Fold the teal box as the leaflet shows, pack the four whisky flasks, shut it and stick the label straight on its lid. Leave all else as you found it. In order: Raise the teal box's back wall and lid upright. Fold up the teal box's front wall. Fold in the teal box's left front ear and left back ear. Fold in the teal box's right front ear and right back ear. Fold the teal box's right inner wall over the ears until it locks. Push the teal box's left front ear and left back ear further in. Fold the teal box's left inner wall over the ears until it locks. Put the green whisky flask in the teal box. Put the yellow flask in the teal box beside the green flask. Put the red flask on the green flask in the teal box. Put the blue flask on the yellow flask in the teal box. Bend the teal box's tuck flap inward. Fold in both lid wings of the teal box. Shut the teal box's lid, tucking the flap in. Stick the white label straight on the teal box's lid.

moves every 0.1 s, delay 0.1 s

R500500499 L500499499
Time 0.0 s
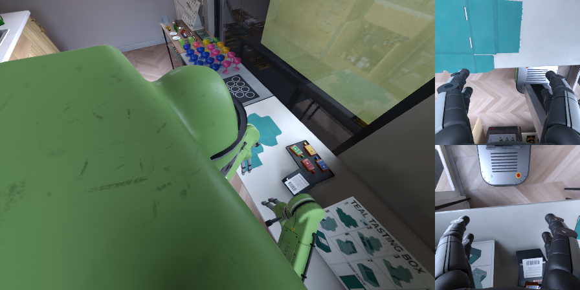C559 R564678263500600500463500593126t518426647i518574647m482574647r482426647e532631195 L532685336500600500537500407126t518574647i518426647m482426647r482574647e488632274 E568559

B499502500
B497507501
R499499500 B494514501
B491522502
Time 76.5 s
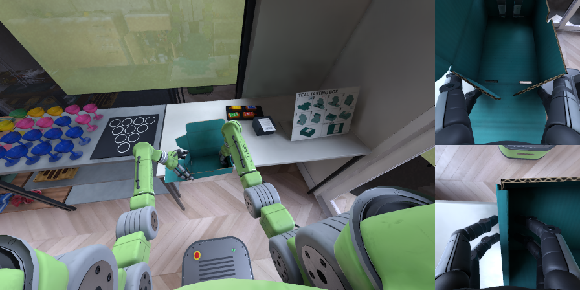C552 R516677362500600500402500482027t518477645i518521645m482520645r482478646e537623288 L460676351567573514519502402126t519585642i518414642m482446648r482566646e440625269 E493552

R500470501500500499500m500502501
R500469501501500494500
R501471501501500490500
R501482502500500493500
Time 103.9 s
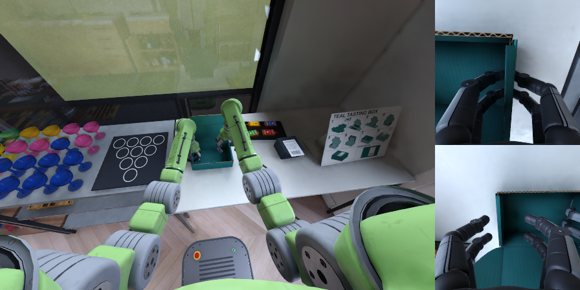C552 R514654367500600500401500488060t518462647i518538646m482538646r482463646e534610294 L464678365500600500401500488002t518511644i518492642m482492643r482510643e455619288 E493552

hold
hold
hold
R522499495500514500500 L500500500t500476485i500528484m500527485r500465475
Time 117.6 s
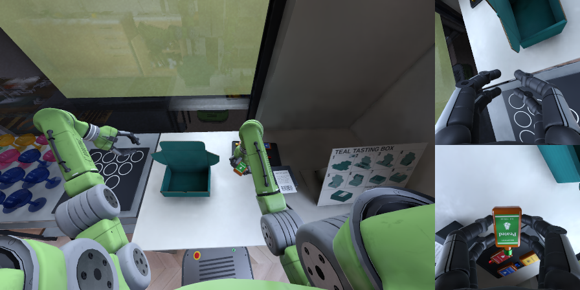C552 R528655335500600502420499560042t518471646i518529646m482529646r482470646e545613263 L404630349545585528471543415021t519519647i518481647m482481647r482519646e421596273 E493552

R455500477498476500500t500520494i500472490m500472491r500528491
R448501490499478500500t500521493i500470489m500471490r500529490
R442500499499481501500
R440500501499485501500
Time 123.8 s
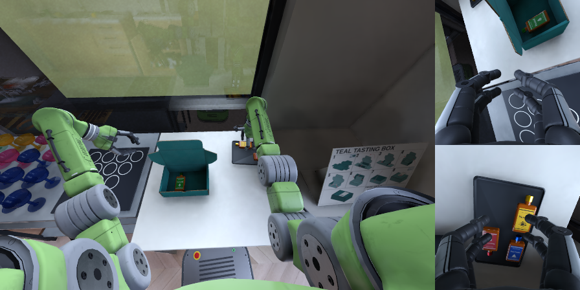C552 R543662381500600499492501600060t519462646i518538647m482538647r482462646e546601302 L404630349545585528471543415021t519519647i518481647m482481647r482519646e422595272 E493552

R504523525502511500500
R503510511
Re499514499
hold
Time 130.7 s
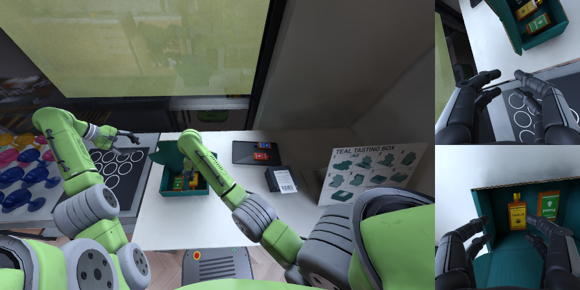C552 R479659329499600501400499506061t519462646i518539646m482539646r482462646e528612271 L404630349545585528471543415021t519519647i518481647m482481647r482519646e422595272 E493552

R568494493499517499500e529508478
R568498497499517499500e525506480
R567500502499517499500
R565501508500518499500
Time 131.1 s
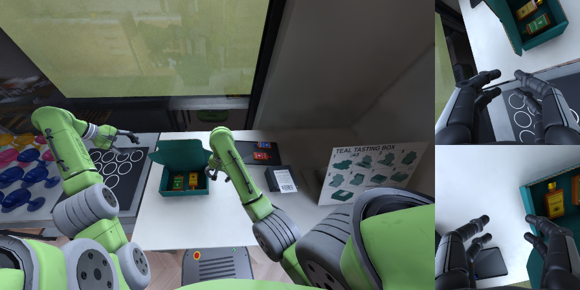C552 R506654326498600500405498531061t519462646i518539646m482539646r482462646e541614261 L404629350545585528471543415021t519519647i518481647m482481647r482519646e421594273 E493552

R559501520500520498500
R554501533500523498500
R549501542500526499500
R545501545500528499500
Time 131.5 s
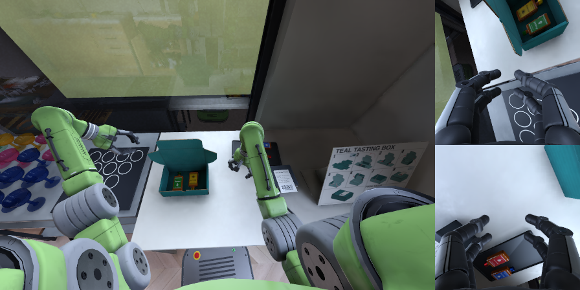C552 R532655335499600500418499558061t519462646i518539646m482539646r482462646e545613262 L404629350545585528471543415021t519519647i518481647m482481647r482519646e421594273 E493552

R540502540500530499500
R537504532501532499500
R533506524502533499500
R529508519502533499500
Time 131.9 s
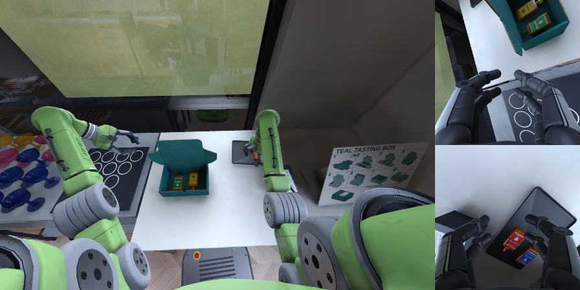C552 R549656352499600499451501587061t519462646i518539646m482539646r482462646e548610277 L404629349545585528471543415021t519519647i518481647m482481647r482519646e421594272 E493552

R525513520501530500500
R521518522501526500500
R515524525501521499500
R509527526501515499500
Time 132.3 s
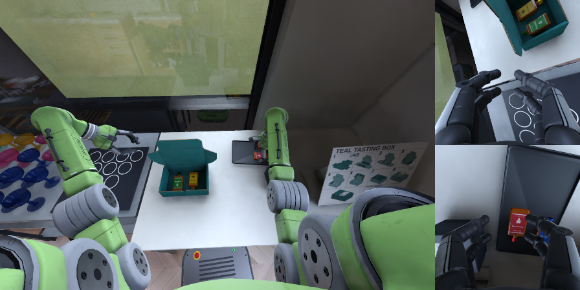C552 R560662361499600499494500600061t519462646i518539646m482539646r482462646e552609286 L404629349545585528471543415021t519519647i518481647m482481647r482519646e421594272 E493552

R505518516501508499500
R502506505
hold
hold
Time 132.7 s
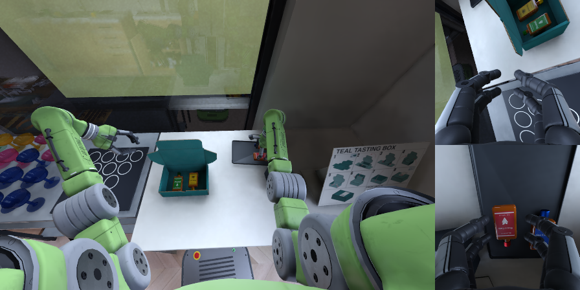C552 R563669368500600499508501600061t519462646i518539646m482539646r482462646e553610291 L404629349545585528471543415021t519519647i518481647m482481647r482519646e421594272 E493552

hold
hold
R502507498500498501500t500505500i500494500m500494500r500505500
R504513495500496501500t500511500i500489500m500489500r500511500
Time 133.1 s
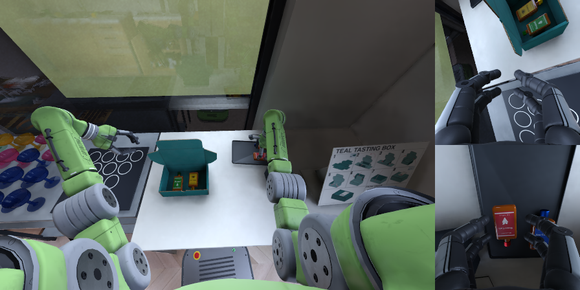C552 R563669369501600500508500600061t519462646i518539646m482539646r482462646e553611292 L404629349545585528471543415021t519519647i518481647m482481647r482519646e421594272 E493552

R503515495500497500500t500503500i500495500m500495500r500505500
R501514498t500510498i500485497m500485497r500515497
R501509500t499500500i500497500m500497500r500500501
R500504500t500505499i500493499m500493499r500507499
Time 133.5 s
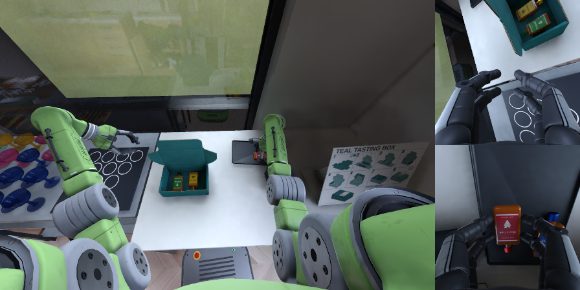C552 R563676367500600500504500600046t519469646i518531646m482531646r482469646e554613291 L404629349545585528471543415021t519519647i518481647m482481647r482519646e421594272 E493552

R500503499t500513497i500483496m500483496r500519495
R500500498t500521494i500472491m500472491r500531490
R499485497500498500500t500521494i500472490m500471490r500531489
R496469495500495500500i500471490
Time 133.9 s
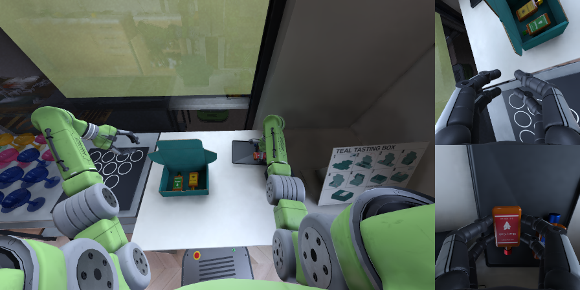C552 R564676368500600500504500600043t519470646i518529646m482529646r482470646e554614291 L404629349545585528471543415021t519519647i518481647m482481647r482519646e421594272 E493552

R490464489500487500500r500529490
R483469481500479500500
R477475475500473500500
R473479472500469500500
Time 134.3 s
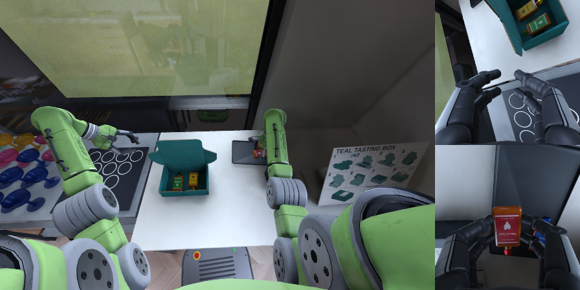C552 R559663363500600501485499599042t519471646i518529646m482529646r482471646e552610286 L404629349545585528471543415021t519519647i518481647m482481647r482519646e421594272 E493552

R472482470499467500500
R470485468499468500500
R467490464499471500500
R464494459499473500500
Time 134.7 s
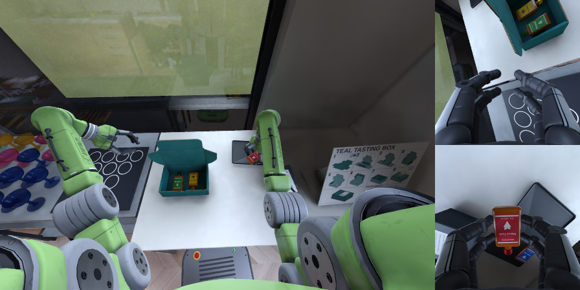C552 R547656350500600501442499581042t519471646i518529646m482529646r482471646e548610274 L404629349545585528471543415021t519519647i518481647m482481647r482519646e421594272 E493552

R462497456499475501500
R460499457499476501500
R456499465499478500500
R451499476498480500500
